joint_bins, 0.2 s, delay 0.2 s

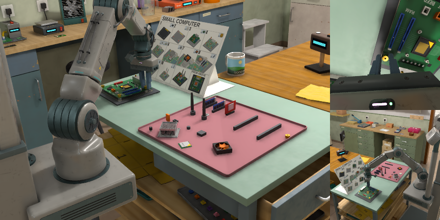R joints -34 42 9 82 -8 57 -160, 517 377 38, 0 0 -100, -42 91 0, 18. Torso joints 414. Base. Camera -265 -983 626, 49 77 -41, 83 -56 -6

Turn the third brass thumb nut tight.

119 127 114 128 139 127 185 1 128 128 128 128
